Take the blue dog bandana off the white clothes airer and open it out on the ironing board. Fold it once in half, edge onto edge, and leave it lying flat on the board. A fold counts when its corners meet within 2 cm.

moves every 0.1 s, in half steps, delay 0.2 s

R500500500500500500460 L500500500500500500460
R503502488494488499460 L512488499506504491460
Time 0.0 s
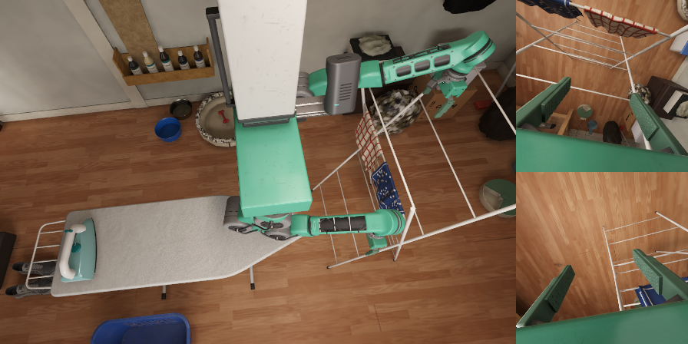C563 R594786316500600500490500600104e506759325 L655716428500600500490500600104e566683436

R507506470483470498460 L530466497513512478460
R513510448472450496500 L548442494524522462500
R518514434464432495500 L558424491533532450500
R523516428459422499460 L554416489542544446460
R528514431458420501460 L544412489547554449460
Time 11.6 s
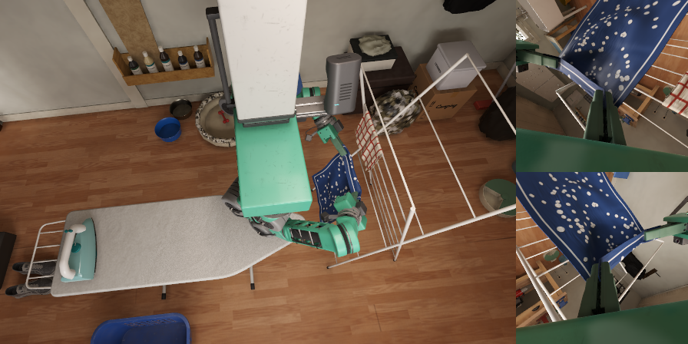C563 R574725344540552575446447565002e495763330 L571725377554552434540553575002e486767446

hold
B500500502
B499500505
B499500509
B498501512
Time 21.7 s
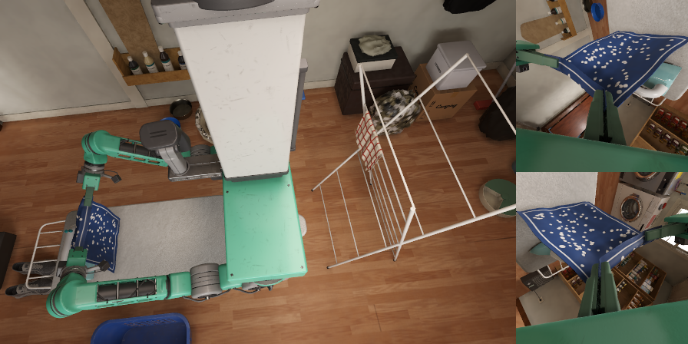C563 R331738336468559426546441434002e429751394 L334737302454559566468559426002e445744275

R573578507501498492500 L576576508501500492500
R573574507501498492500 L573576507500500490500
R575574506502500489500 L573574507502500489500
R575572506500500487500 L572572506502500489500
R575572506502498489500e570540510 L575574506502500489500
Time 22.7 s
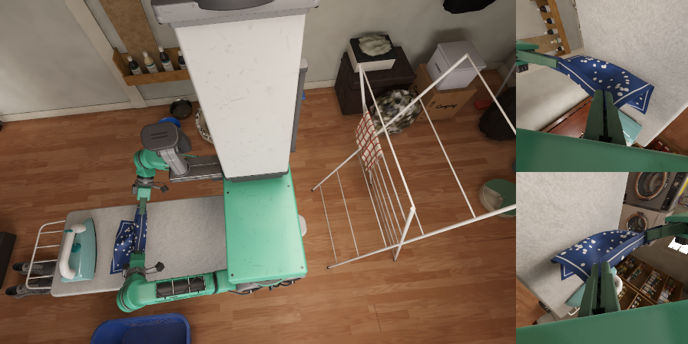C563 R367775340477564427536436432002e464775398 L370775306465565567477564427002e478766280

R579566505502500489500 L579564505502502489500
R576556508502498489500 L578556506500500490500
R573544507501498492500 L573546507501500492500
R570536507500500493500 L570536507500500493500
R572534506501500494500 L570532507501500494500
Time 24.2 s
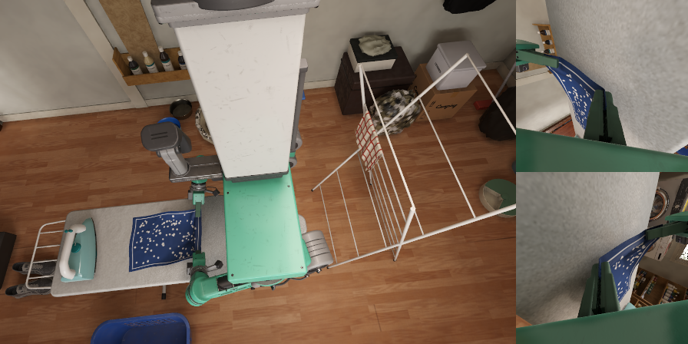C563 R418802344488568428525432431002e516773408 L421802311475568569489568428002e527766293

hold
L500498500
hold
hold
hold
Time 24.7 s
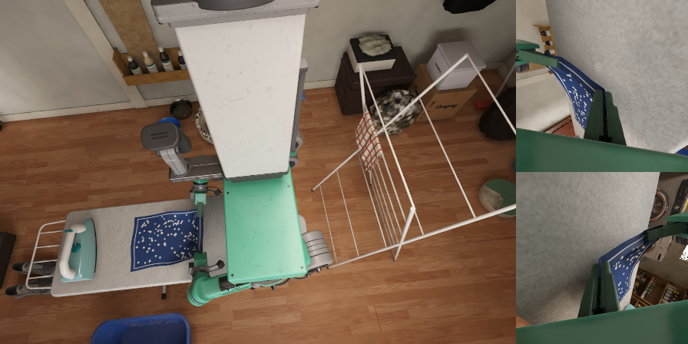C563 R419802345488568428525432431002e518773408 L422802311475568569489568428002e529767294

R500500500500500500526 L500500500500500500526
hold
hold
hold
hold
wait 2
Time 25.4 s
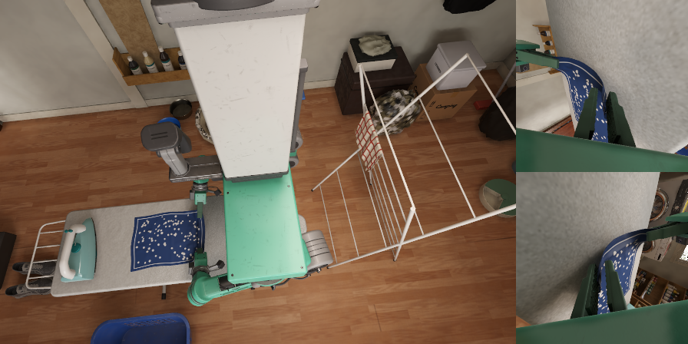C563 R419802345488568428525432431017e518773408 L422802311475568569489568428020e529767294

hold
R499498506 L501500492e497506502
R500496520 L504498479
R499492538 L505492464
R497488552 L505486451
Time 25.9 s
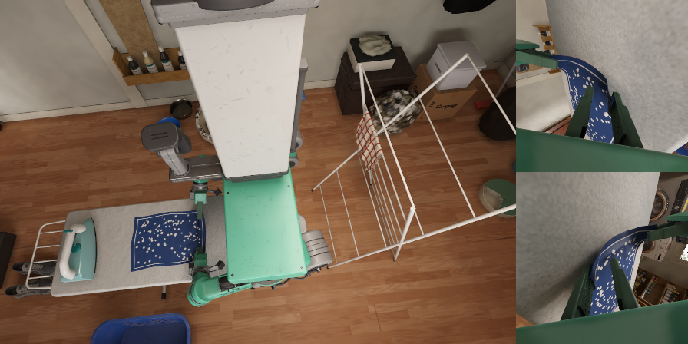C563 R419802346488568428525432431028e519773407 L422802309475568569489568428028e528767294

R487478552504500499500 L496478445496500498500
R474462542513502498500 L482462453486498495500
R456444528520504497500 L462444466480496493500
R445434514524506495500 L448436477477494492500
R440438503525504496500 L442438486477498492500
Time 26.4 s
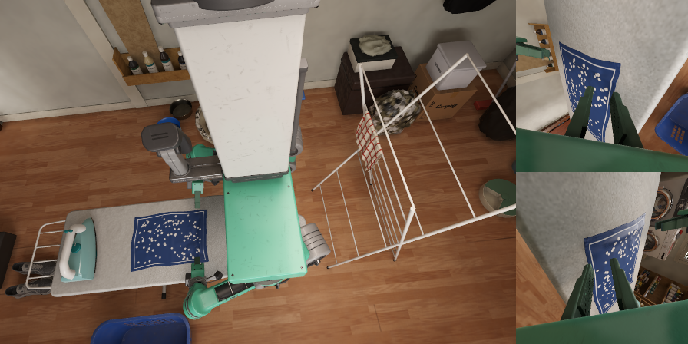C563 R414794357488574433523437426028e513773402 L420794298476574563491563423028e520767295

R440450497522498499500 L443450491476502495500
R452466496520488503500 L451466495479512498500
R465482497516476505500 L466484498482524503500
R474494495516468508500 L474494499485532504500
R475500494513466508500 L474500499486534505500
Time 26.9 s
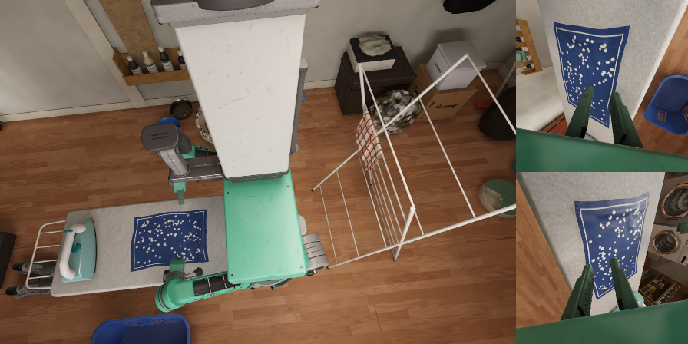C563 R402784357490584446526450417028e494772403 L408784295480584550490549413028e507765287

R470500490513464508500 L469500499485536506500
R464502489513464508500 L466502501485536506500
R460502490514464509500 L461500502485536506500
R456504488514466509500e435494484 L458502501485534504500
R453504488513466508500e437488483 L453504501485534504500
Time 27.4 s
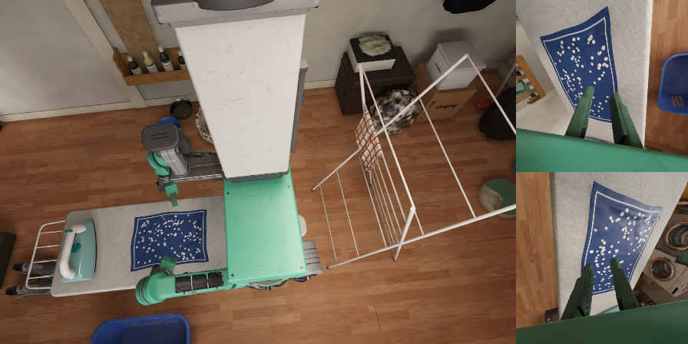C563 R393784355500590457556464426028e476768400 L399784295492590542459535416028e491763283

R451504485513464508500e438480481 L450506500485536506500
R448504484513464508500e440474477 L448504501485536506500
R445506484514464509500e440476477 L448506501485534506500
R442504483513466510500e442472476 L444504502485534506500
R444504485512466509500e445468477 L443506501485536506500
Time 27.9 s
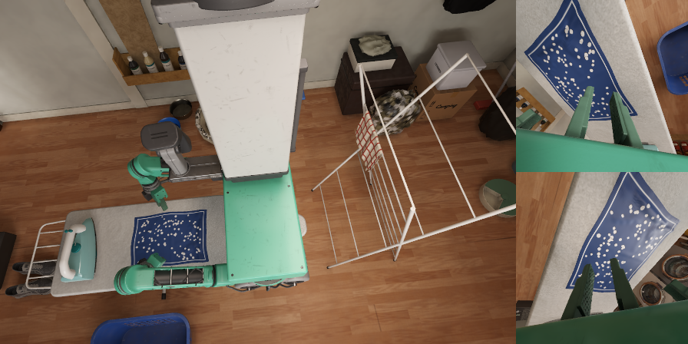C563 R382785351506594467577475441028e463765396 L388785296499595533436524428028e478760282

R442504483513466508500e446466475 L441504502486536505500
R440504483514466509500e445468474 L441506502486534505500
R441504482514464509500e447472473 L441506502485534506500
R441506485513464510500 L441506502485534506500
R440504483512464509500 L441504502485534506500
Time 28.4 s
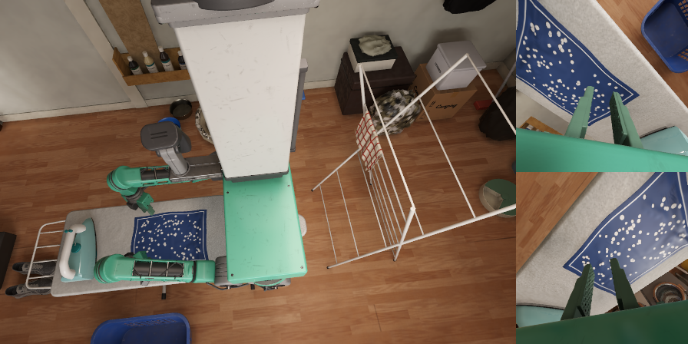C563 R367786347507598481593487466028e449756389 L373786296503598520415513449028e461758283

R440504483512466509500 L442502499485534506500
R442504483514466509500 L444504502485536506500
R446504485514468509500 L447502500486534505500
R455502487510472507500 L456502501488530504500
R464502492508476507500 L463502501491524504500
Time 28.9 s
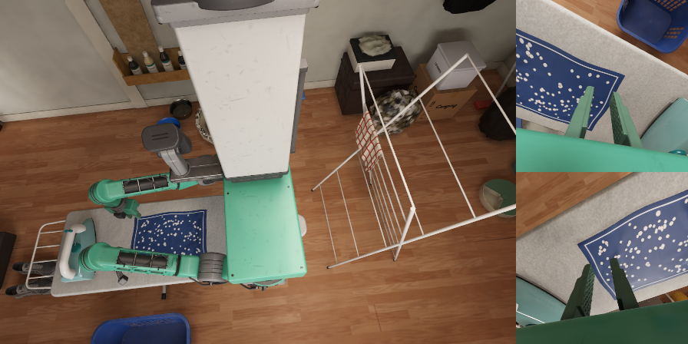C563 R351787342503600495600497498028e433751380 L358787296502600505402503479028e444758287

R476500495506484505500 L476502501492516503500
hold
R496500498
hold
hold
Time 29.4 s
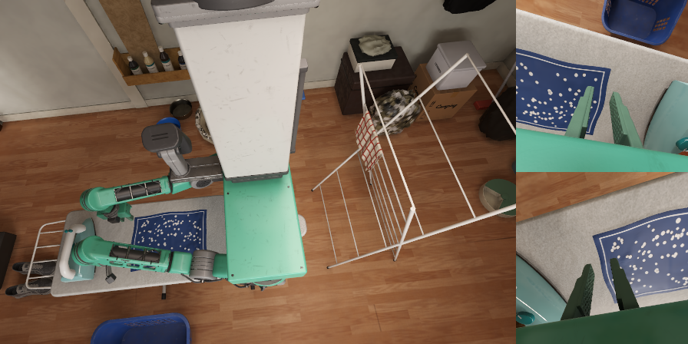C563 R346787341501600500600499510028e429750377 L352787296501600500400501491028e440758289

R499516498500498500500 L496514505e507500500
R498534497 L494532509501498502500
R498552494500498500500 L492550516
R495558494498498501500 L489560518501496502500
R495562494498496501500 L488562517
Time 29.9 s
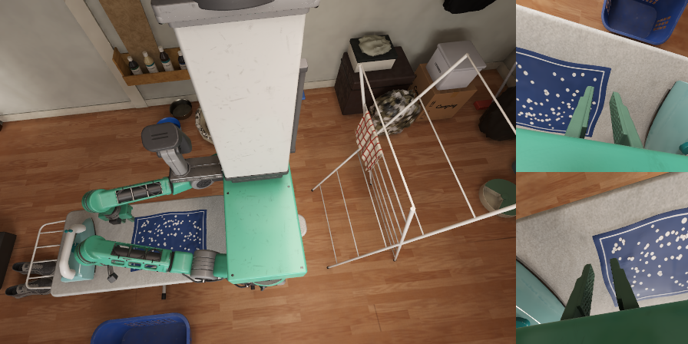C563 R345792341501600500599499510028e429751377 L352792297500600500401500490028e440759289

R496560495 L490560513500496500500
R499550496 L493548508
R499538498 L498538504
R500528500 L503530500
R500520500 L502522499
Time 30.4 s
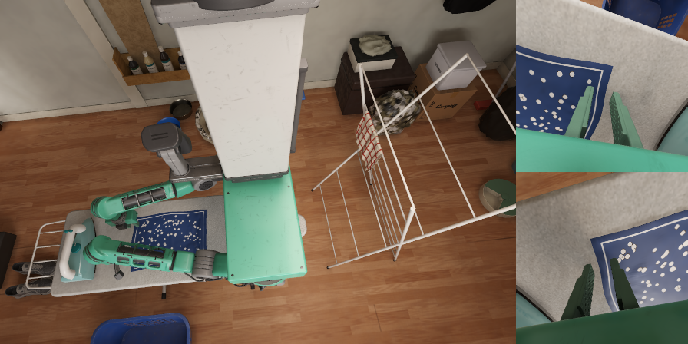C563 R345807339500600499599500512028e430757377 L349806301500600500401500487028e441764290

R500512500 L500512500
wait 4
R500502500 L500502500
R500506500 L500506500
R500508500 L500508500
R501508502500500500472 L500508500500500500472
hold
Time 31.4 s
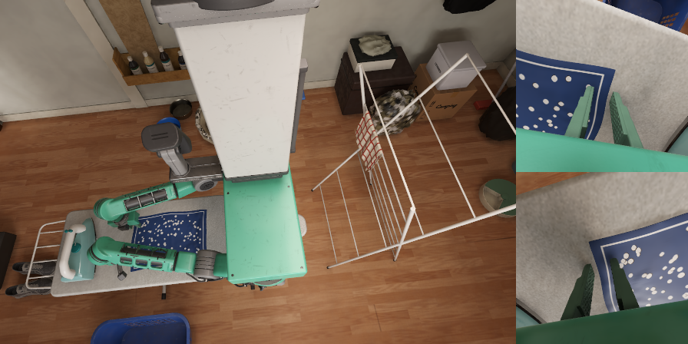C563 R345810339500600499599500512028e430758378 L349810301500600500401500488028e441765290

hold
hold
R501506502 L500506500
hold
L500502500
R499502498 L500502500
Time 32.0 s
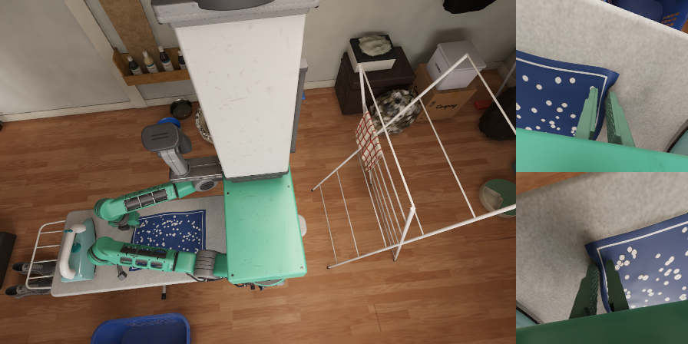C563 R345810339500600499599500512010e430758378 L349810301500600500401500488011e441765290

R499504498
R500506500 L500504500
R500506500 L500506500
L500508500
R501508502
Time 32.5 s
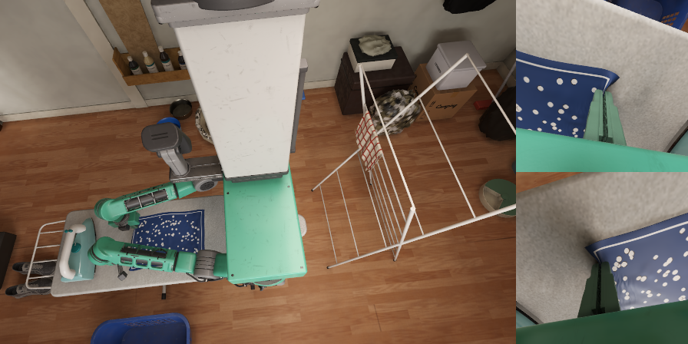C563 R345811339500600499599500512002e431758378 L349811301500600500401500488002e442766290

hold
L503508500
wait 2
R508494501500500503500 L510494500500500503500
R518478504500500507500 L518478501499500506500
R528458504500500510500 L528460504500500510500
R532446503501500512500 L531446504498500511500
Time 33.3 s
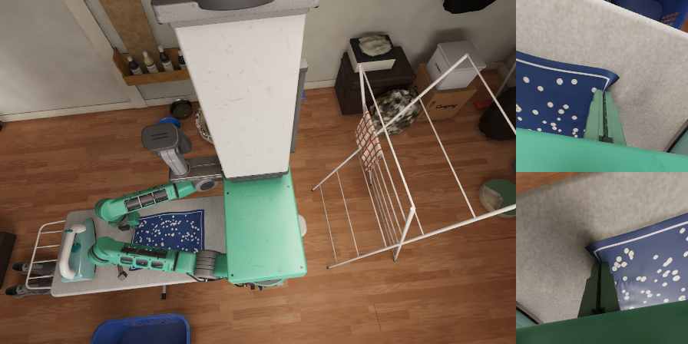C563 R345810339499600499599501512002e431759378 L349810301499600500401499488002e442766290

R542442503499500516500 L541444504498500517500
R554446505500500520500 L551446504497500520500
R563450507498500521500 L562450506498500521500
R566454508497500522500 L565452506497500522500
R570460507497498522500 L569458508498500524500
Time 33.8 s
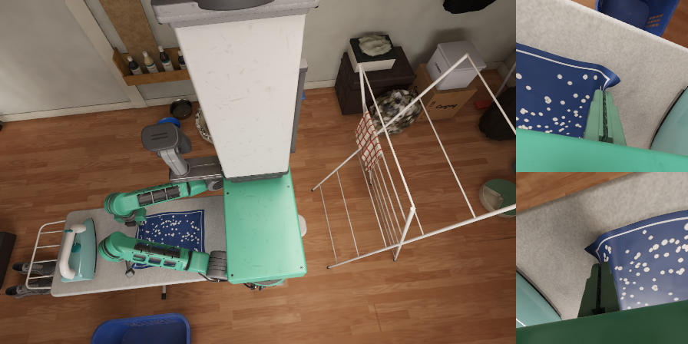C563 R354798340486599499598514512002e443765381 L359798302486599499402486488002e454772290

R576470508498500524500 L573470507497500522500
R578480506498500524500 L576482508497500525500
R582492508498500524500 L577494509497498525500
R582502508497500522500 L579504508497500522500
R582508508497500522500 L579506508497500522500
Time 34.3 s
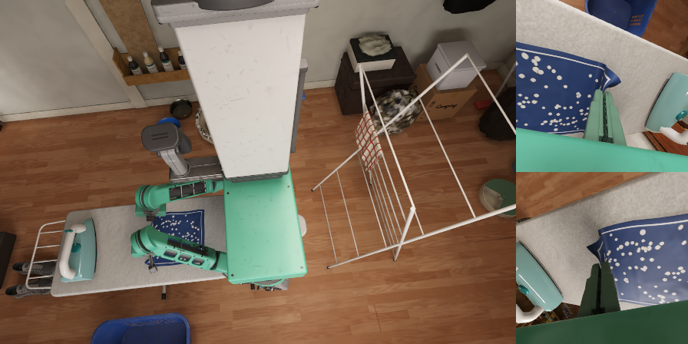C563 R373788342466594496593534512002e465774389 L376789304466594496407465488002e476780288

R579512508497500522500 L579512508497500522500
R579518508498500524500 L576518508497500522500
R572524509498500521500 L568524507498500521500
R566528508499500518500 L563528507499500518500
R560532507498500517500 L560532507498500517500
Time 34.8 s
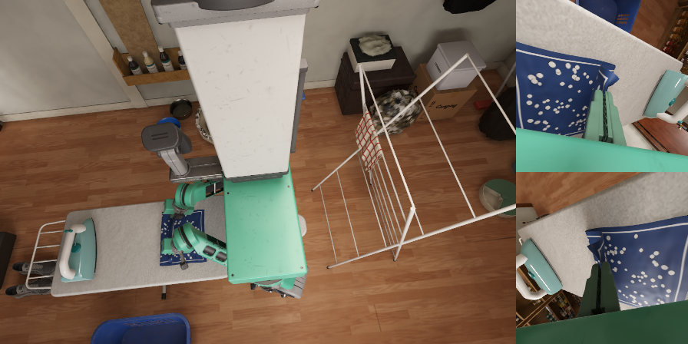C563 R395791345446584494583554511002e492781409 L398791306446584493417446489002e511785277

R558534507498500517500 L556536505498500517500
R555536506498500517500 L554536505498500517500
R552536506498500517500 L551534504498500517500
R544530505498500514500 L541528504498500514500
R532522503499500508500 L531522504500500510500
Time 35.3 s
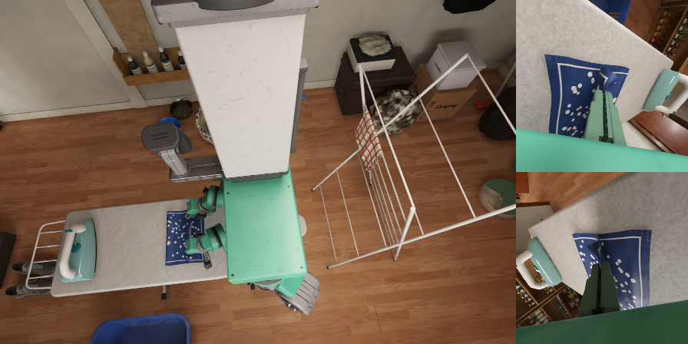C563 R409798347435576492575565510002e501778426 L412799307435576492425435490002e528778262

R516510501499500506500 L517512502499500506500
hold
hold
hold
R500506500 L504504499
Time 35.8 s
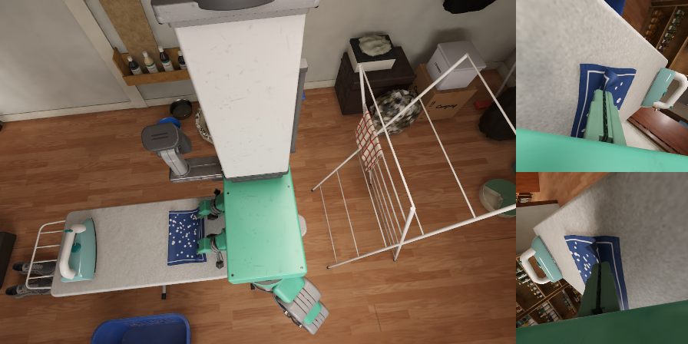C563 R416803347430571491570571509002e501775436 L418803308430570491430429491002e532772250

R502510499500500500526 L510508500500500500526
hold
hold
hold
R501502502
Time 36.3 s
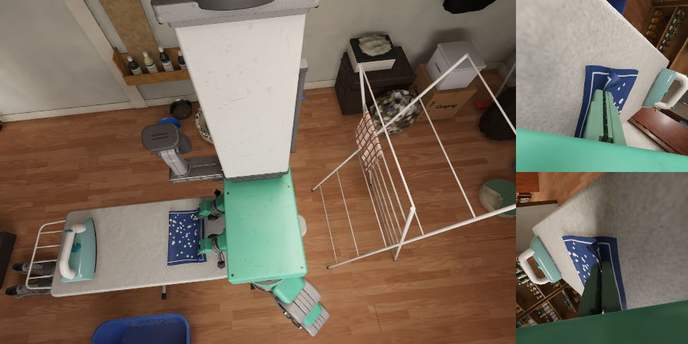C563 R416804347430571491570571509006e501775437 L420804308430571491430429491002e532772249

hold
hold
R500502500
R501502502502500496500 L502502499499500496500
R506500501502500483500 L506502501502500483500
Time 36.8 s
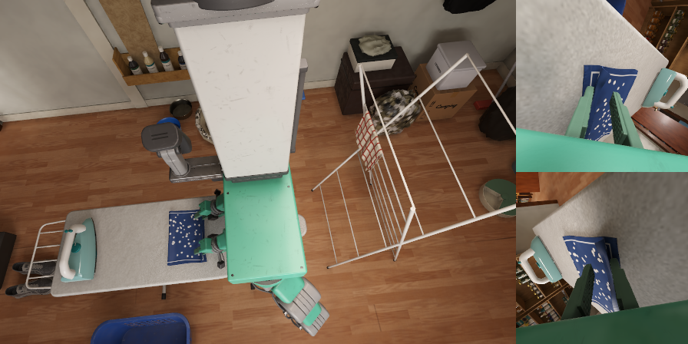C563 R416804347430570491570571509028e501775437 L419804308430570491430429491028e532772249

R508498501504500469500e503518455 L508500501504500469500
R510498503504500462500 L510498500504500462500
R505498504504500459500 L508498497504500459500
R506502508504500459500 L509502496504500459500
R507504510504500459500 L510504493505500461500
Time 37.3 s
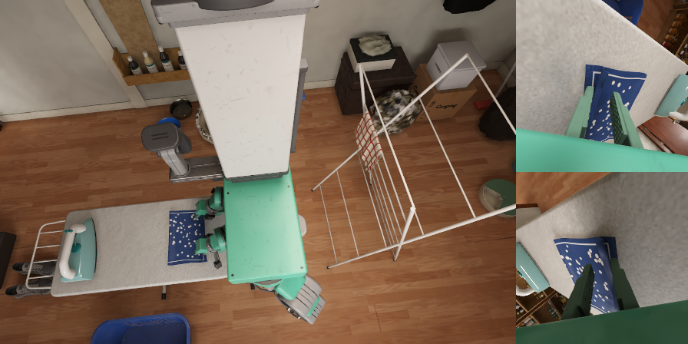C563 R417804348446584493583555510028e502777430 L421804308446584493417445489028e530775257

R511506512504500459500 L513506490505500461500
R512506513505500461500 L516506491505500461500
R515508514504500462500 L518508491505500461500
R518510514505500464500 L520510490505500464500
R522514513505500466500 L524516492502500466500
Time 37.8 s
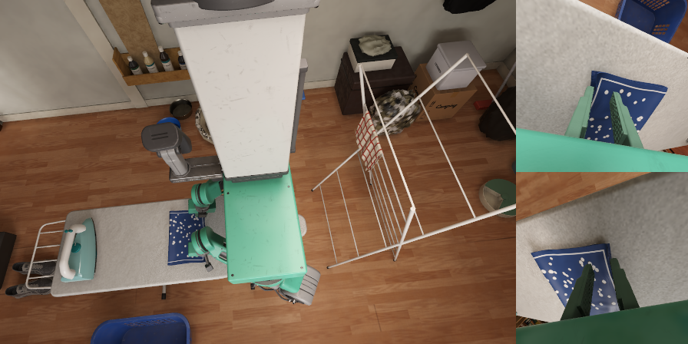C563 R420806351480598497597520512028e497777413 L425806306480598498403480487028e518780275

R526516511504500472500 L528518494503502470500
R527516509501500482500 L529516498501502482500
R525512506 L524510499
R515506504 L516504501
R506502501
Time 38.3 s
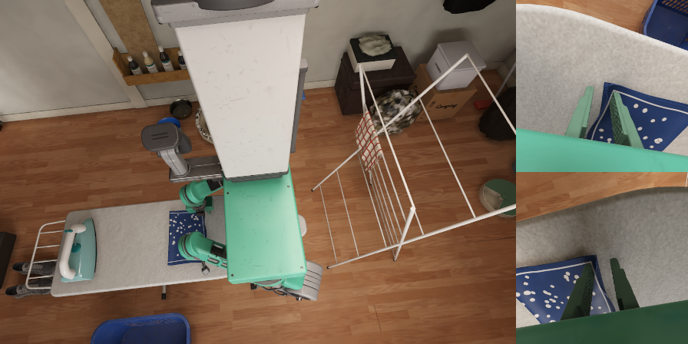C563 R425809353500600500599500513028e495774410 L430809305500600500401500488028e515777278

hold
hold
hold
R502478499 L503480500502498499500
R503454498501500504524 L506454501501498502524
R506426498499500516500 L507426502499500516500
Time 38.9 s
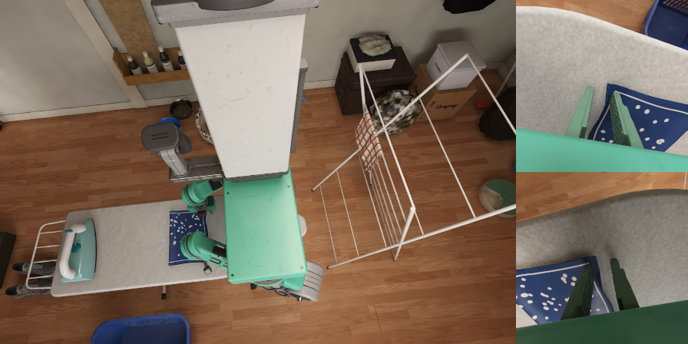C563 R427809354500600500599500512028e496774411 L432809305500600500401500488028e517776277

R511414502497500530500 L511414502497500530500
R514408502496500538500 L511408502496500538500
R511414502495500539500 L510414500495500539500
R506434501495500536500 L506432501495500536500
R504454499497500532500 L506452501494500532500
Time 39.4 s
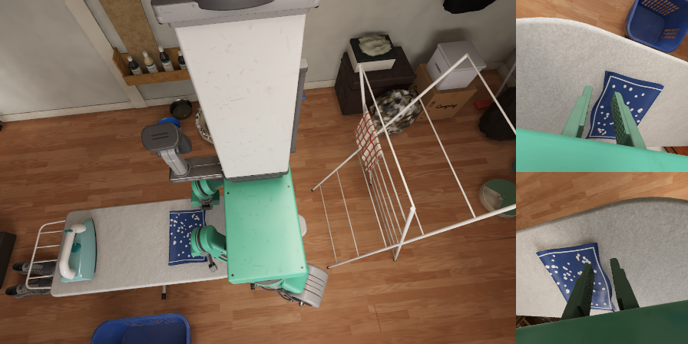C563 R429787354476597497596524512029e499770419 L434787305476597498404476488041e523773271

R502476499498500521500e493522518 L503476500497500520500e507504472
R500490500 L500490500499500508500
hold
hold
L500502500
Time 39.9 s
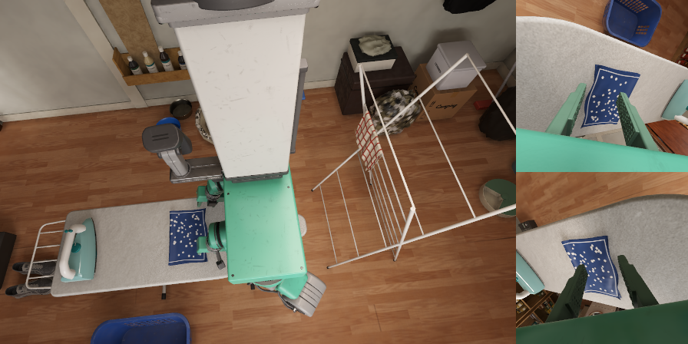C563 R430781354461592495591539511052e499774423 L435781305462592495409461488052e525775265

hold
hold
hold
hold
hold
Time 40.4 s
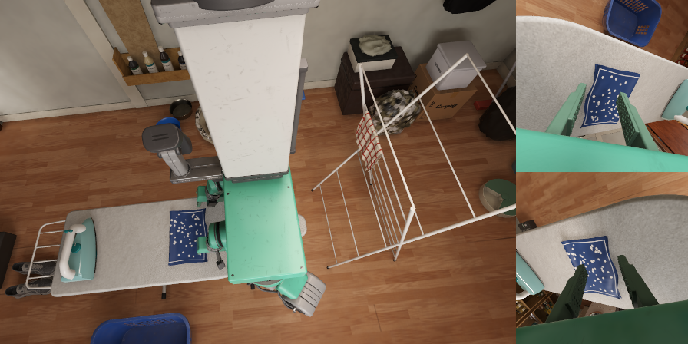C563 R430781354461592495591539511052e499774423 L435781305462592495409461488052e525775265

hold
hold
hold
hold
hold
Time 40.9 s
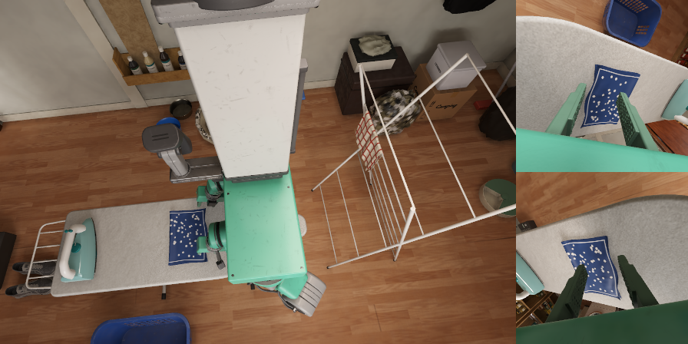C563 R430781354461592495591539511052e499774423 L435781305462592495409461488052e525775265

done
